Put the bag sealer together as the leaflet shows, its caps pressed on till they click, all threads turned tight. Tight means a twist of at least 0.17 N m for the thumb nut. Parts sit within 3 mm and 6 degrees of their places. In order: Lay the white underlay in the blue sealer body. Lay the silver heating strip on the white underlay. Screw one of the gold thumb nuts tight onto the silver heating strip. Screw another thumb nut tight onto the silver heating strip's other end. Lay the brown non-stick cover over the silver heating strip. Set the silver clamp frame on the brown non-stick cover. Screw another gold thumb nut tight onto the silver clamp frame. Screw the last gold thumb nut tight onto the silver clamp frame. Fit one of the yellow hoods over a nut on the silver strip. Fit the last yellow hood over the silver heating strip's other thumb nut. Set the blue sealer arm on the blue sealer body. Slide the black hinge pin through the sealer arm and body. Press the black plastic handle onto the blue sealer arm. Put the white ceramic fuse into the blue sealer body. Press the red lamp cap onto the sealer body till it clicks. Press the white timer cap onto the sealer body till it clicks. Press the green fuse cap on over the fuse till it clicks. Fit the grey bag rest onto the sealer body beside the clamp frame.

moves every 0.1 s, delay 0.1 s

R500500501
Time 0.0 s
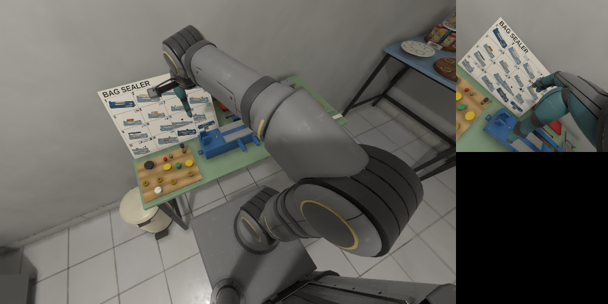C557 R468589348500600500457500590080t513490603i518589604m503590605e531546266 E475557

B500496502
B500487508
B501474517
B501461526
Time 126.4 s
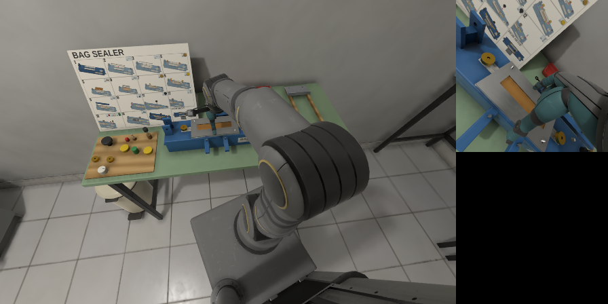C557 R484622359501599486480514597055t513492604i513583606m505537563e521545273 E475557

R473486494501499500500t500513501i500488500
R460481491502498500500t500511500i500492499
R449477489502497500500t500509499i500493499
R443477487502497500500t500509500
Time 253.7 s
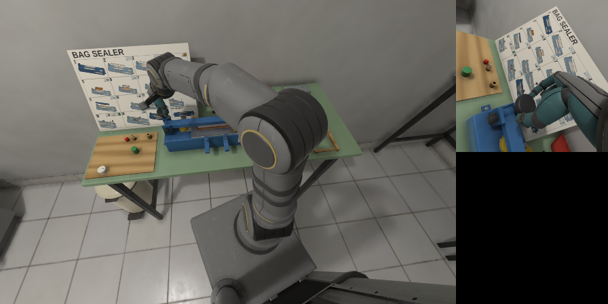C557 R453607361499600500435500576021t513515604i514560605m506538553e518545281 E475557

R570499507500503499500
R570499508500503499500
R570500508
R569502507499503500500
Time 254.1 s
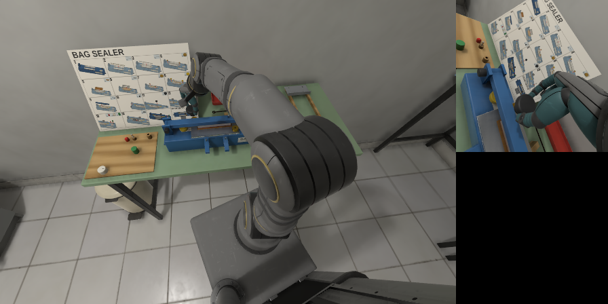C557 R477607364500600500437500578021t513515604i514560605m506538553e520545272 E475557

R566503506
R555504505
R540504504500501499500
R522503503
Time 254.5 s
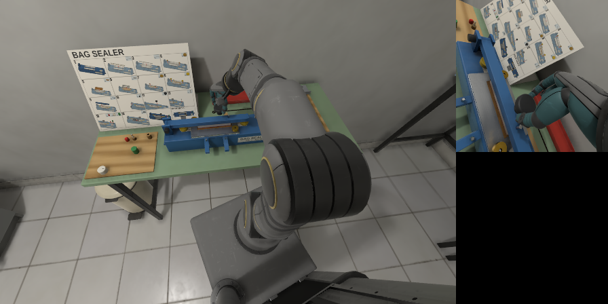C557 R495608365499600500439500579021t513515604i514560605m506538553e521545271 E475557

R509502502500501499500
hold
R500500501
hold
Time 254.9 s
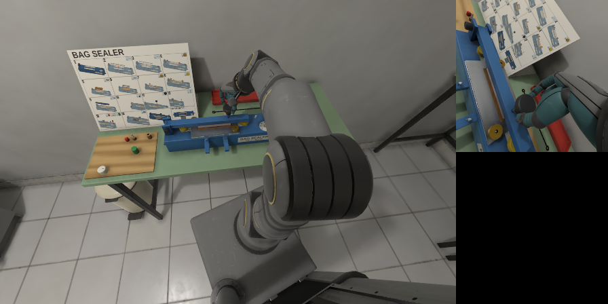C557 R499609366500600500439500580021t513515604i514560605m506538553e521545271 E475557

hold
hold
R499500501
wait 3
R501504500
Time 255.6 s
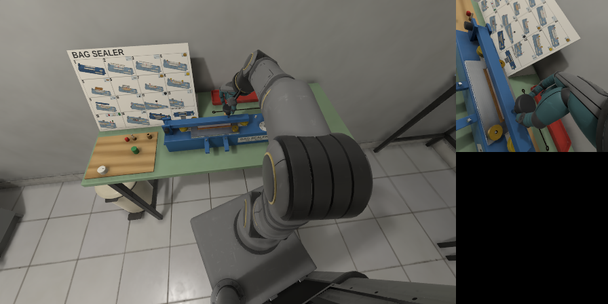C557 R499609366500600500439500580021t513515604i514560605m506538553e521545271 E475557

R501507499
R501508499
R501505500
R500503502t503521495
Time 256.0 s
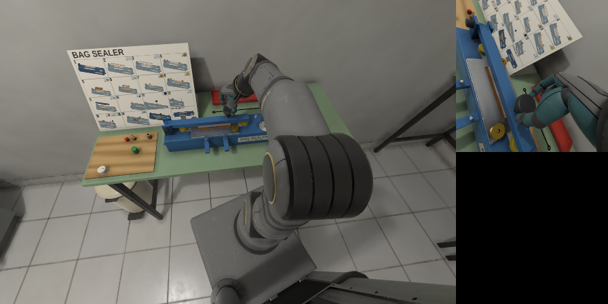C557 R499611365500600500439500580021t513515604i514560605m506538553e521545271 E475557

R500503503
R500504502
R500506500
hold
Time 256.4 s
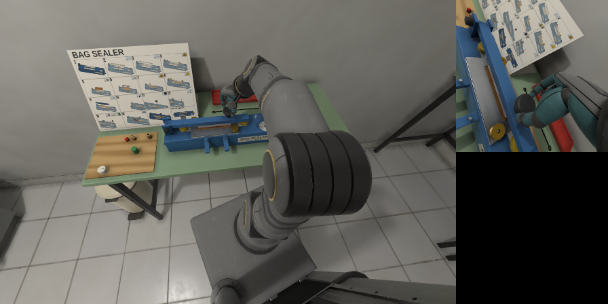C557 R499613366500600500439500580021t514515604i514560605m506538553e521545272 E475557

hold
hold
hold
R500503501t502530490i503472489
R500505501t503534488i504468487
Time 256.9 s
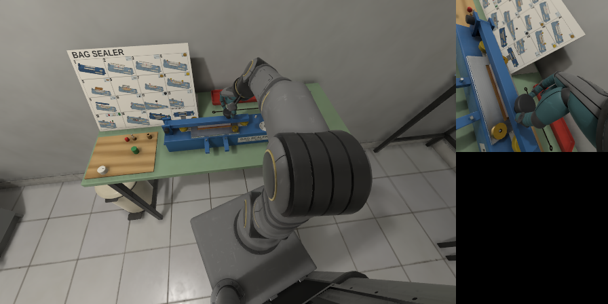C557 R499613366500600500439500580021t514515604i514560605m506538553e521545272 E475557

R500508500t503535487i503467485
R500508500i500466485
R500510500t506534487i503467485
R501512501
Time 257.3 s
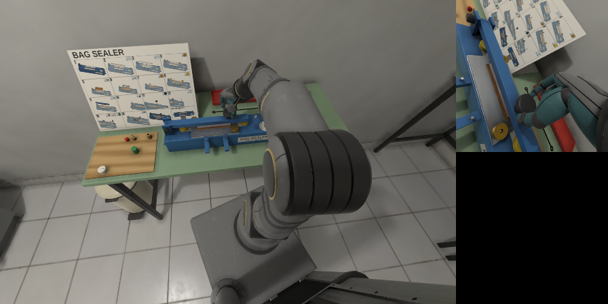C557 R499614366500600500439500580020t512516604i513560605m506538553e521545272 E475557

hold
Rt503535488
R500507501
R500504500
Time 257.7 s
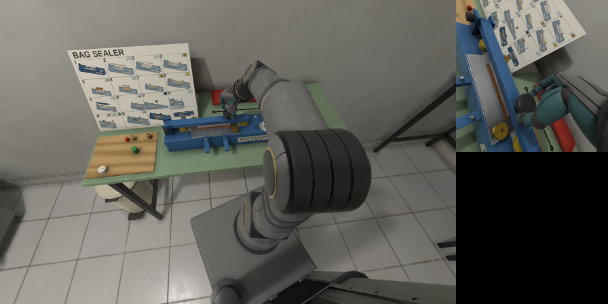C557 R499614366500600500439500580021t513515604i514560605m506538553e521545273 E475557

R500501500
R500499500
hold
hold
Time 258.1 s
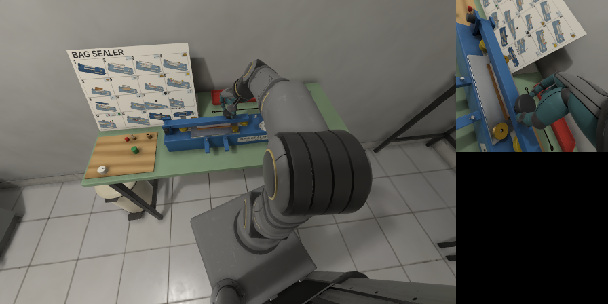C557 R499614366500600500439500580020t513516604i514560605m506538553e521545272 E475557

hold
Rt501519496i501482495
Rt500500499i500499500
Rt500499500i500501500
R501500501t500499500i501501500
Rt500499500i500501500
Rt500498500i500502500
Rt500492500i500509500m500499503
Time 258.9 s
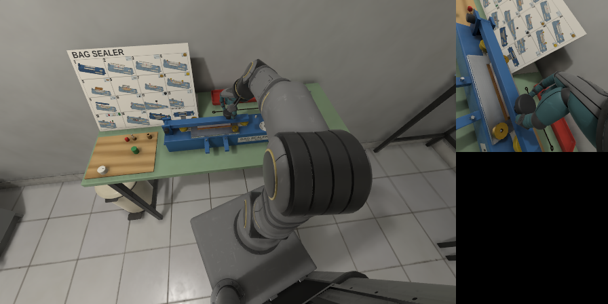C557 R499614366500600500439500580025t513512604i514563605m506538553e521545272 E475557

Rt500494500i499510500m500500505
Rt500496500i499506500m500500505
Rt500499500i499501500m500500505
Rt500501500m500500504
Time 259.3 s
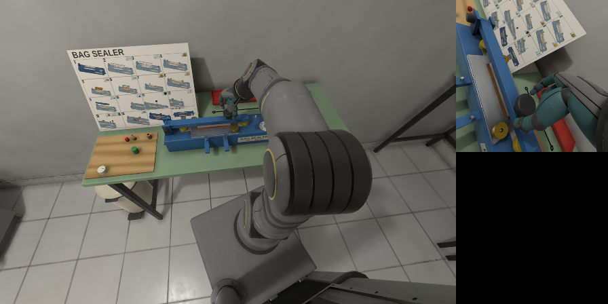C557 R499614366500600500439500580035t513507604i513571605m506537558e521545272 E475557

Rm500499504
hold
hold
R499491501t500506500i500495500
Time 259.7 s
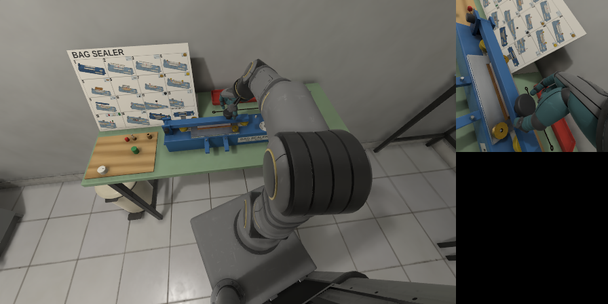C557 R499614366500600500439500580033t513508604i513571605m506536562e521545272 E475557

R496482500t500511500i500489500
R480476500501500499500t500512500i500488500
R461480498t500501500i500497500
R444488497502500498500t500509498i501491498m500500499
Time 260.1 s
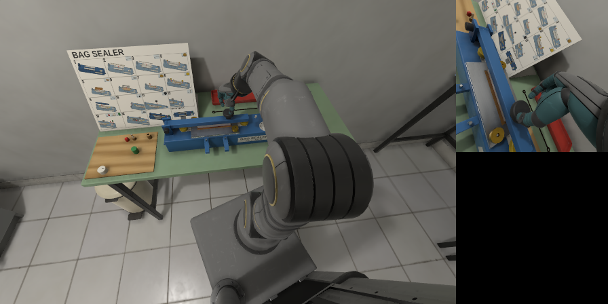C557 R494608365501600501440500580018t513518604i513560605m506536562e521545270 E475557

R437497497502500497500t499500500i500497500m499500500
R435502497502500497500t500503500i500497500
R435505497502500497500i500499500
R435505496503500498500t502516496i502485495m500500499
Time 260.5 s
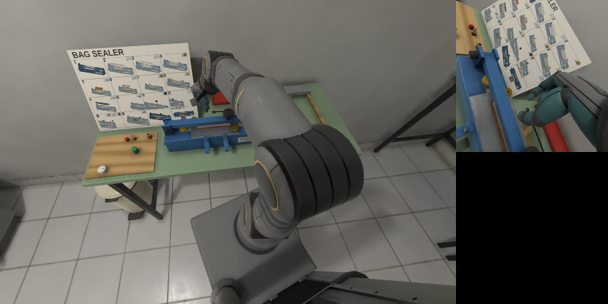C557 R469608364506600503440501580013t512520604i513556605m505536562e519545274 E475557

R435506496503500498500t501501500i499500500m500501500
R435505496503500498500t500505499i500496499
R435506497502500498500t499494502i499508503m500500501
R435507497502500498500
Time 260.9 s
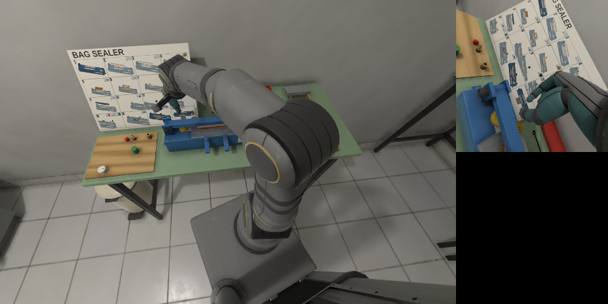C557 R447610362509599506439501580008t513524604i513554605m505537562e517546285 E475557

R436510497503500498500e481514550
R437516497503500498500e473519546
R440522497503500498500e466523541
R444531497503500497500
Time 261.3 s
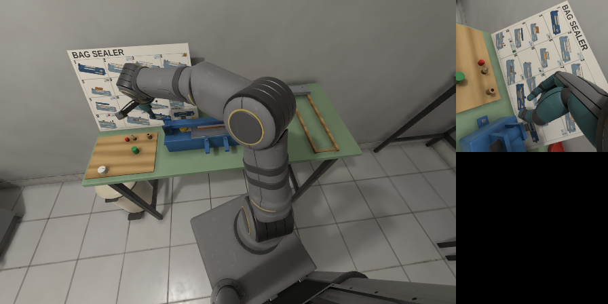C557 R427614361511599508439501580012t512522605i513557606m505536562e508552302 E475557

R448537497503500497500
R452541498503500497500
R456540498503500498500
R465533498
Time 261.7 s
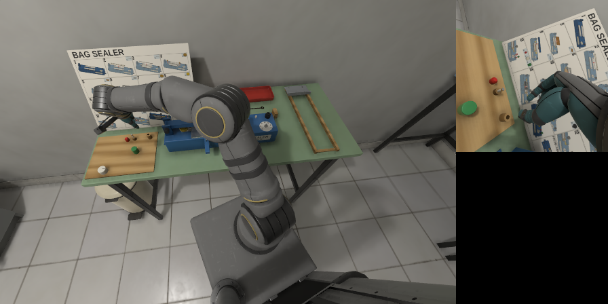C557 R408629360516598511440501580012t512522605i513557606m505536562e493563310 E475557

R475524499502500499500
R487513500
hold
hold
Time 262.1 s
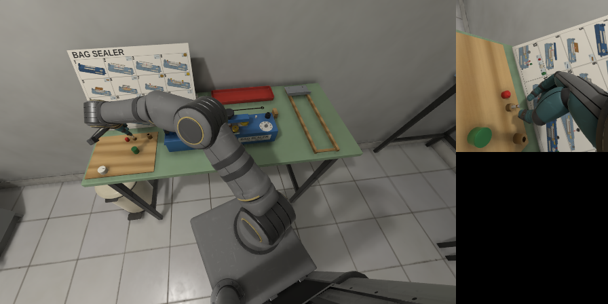C557 R403634360516598512440500580012t512522605i513557606m505536562e486569311 E475557

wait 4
R502499500
hold
hold
hold
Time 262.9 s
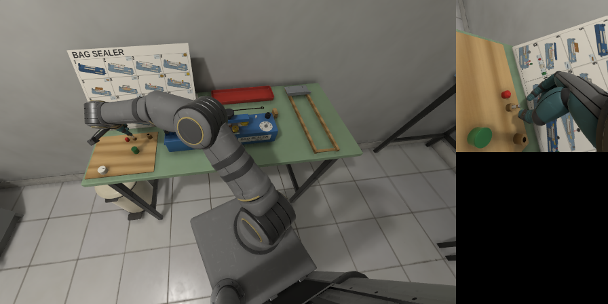C557 R403634360516598512440500580012t512522605i513557606m505536562e486568311 E475557

R501508502t500504500i500495500
R501517503t500506500i500493500
R501521503i500493500
R500518502500499500500t500505500i500492500
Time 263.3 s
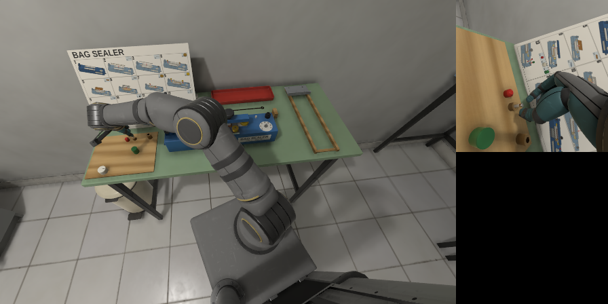C557 R403638360516598512440500580004t513527605i513551606m505536562e485570312 E475557

R501510501t500505500i501493500
Rt500505500i501492499
Rt500505500
Rt500503499i501494498
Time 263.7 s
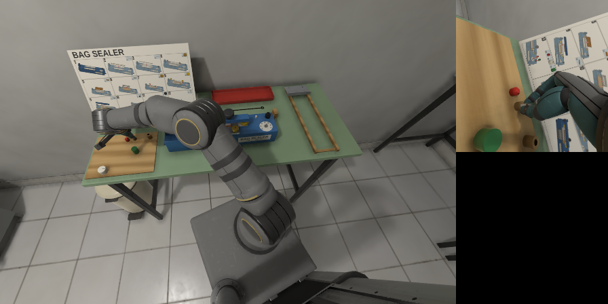C557 R403641360516598513439500579000t512530605i514545606m505536562e485570312 E475557

Rt501504498m500500498
hold
Rm500500497
hold
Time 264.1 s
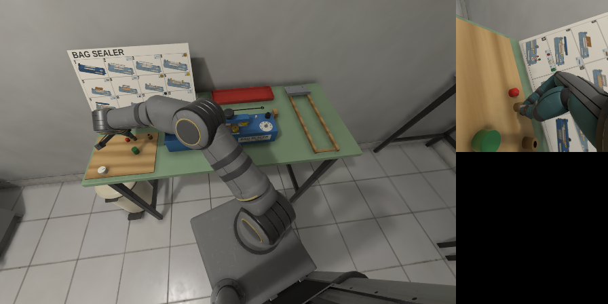C557 R403641360516598513439500579000t513528605i514542605m505536560e485570312 E475557

hold
R500494500
R500490500
R500485500
R502482501
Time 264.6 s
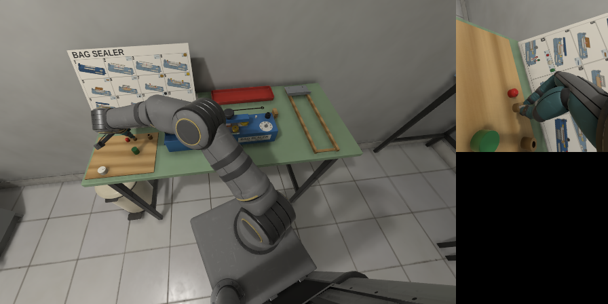C557 R403639360516598513439500579000t513528605i514542605m505536559e485570312 E475557

R509474502
R519466503
R533460504
R543457505
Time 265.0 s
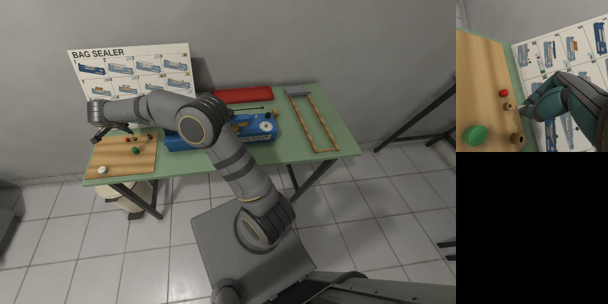C557 R408628361516598513439500579000t513528605i514542605m505536559e491564310 E475557

R550457506e542469485
R552458507
R555461507
R557465507500500500500
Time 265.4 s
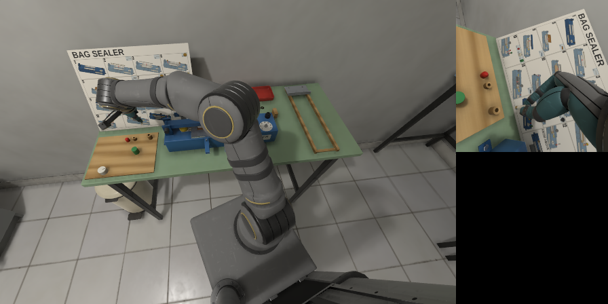C557 R423615363516598513439499579000t513528605i514542605m505536559e505553303 E475557

R561473507
R563481508
R565487509
R566491509
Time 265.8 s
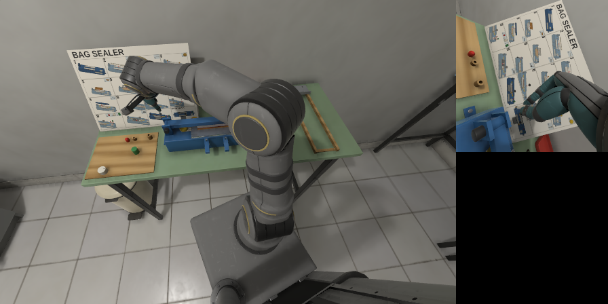C557 R447606365515598513439499579000t513528605i514542605m505536559e516546289 E475557

R567492509500501500500
R566493508
R566493508
R566493508
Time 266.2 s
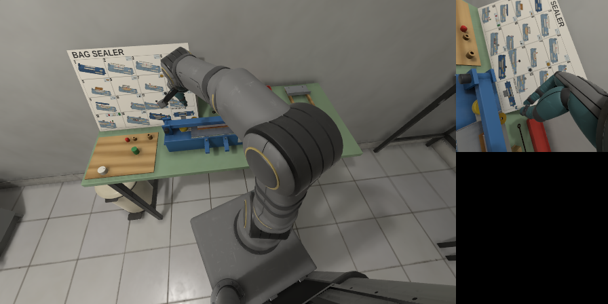C557 R470603368515598514439498579000t513528605i514542605m505536559e518545275 E475557

R566494509
R566495509
R566498509
R566501508500500500500
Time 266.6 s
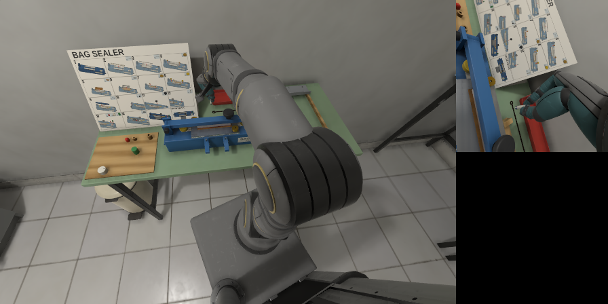C557 R492602371515598514439498579000t513528605i514542605m505536559e520545270 E475557

R565506508
R564511508
R563519508
R561525508
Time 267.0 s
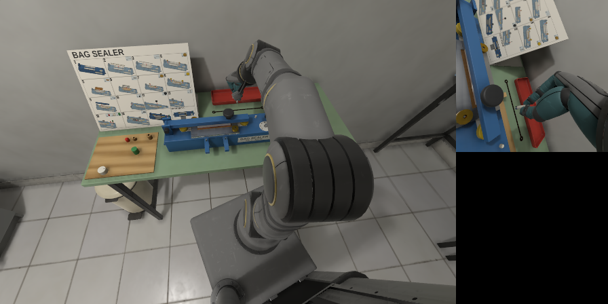C557 R515605374514598514439498579000t513528605i514542605m505536559e522545272 E475557

R558530507
R554530507501500499500
R543525505
R531519504
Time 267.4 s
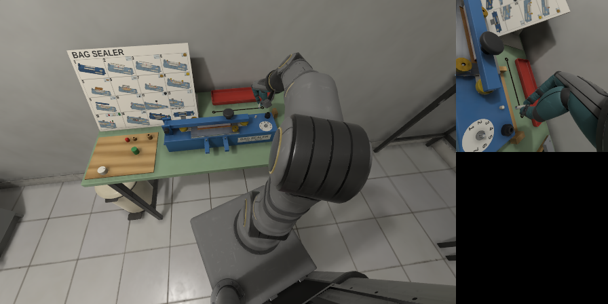C557 R532614376514598514439497579000t513528605i514542605m505536559e524545279 E475557

R517510503500500500500
hold
hold
R500500500
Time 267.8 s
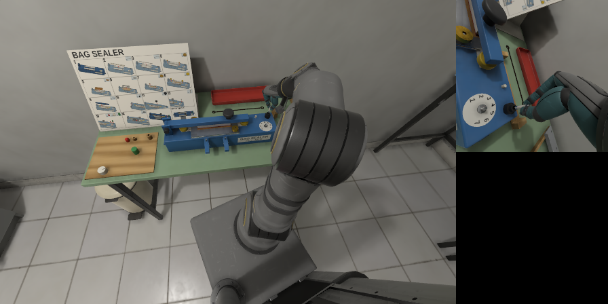C557 R538618377514598514439497579000t513528605i514542605m505536559e525545282 E475557

hold
hold
R499502501499500498500
R498505502498500497500
R498506503
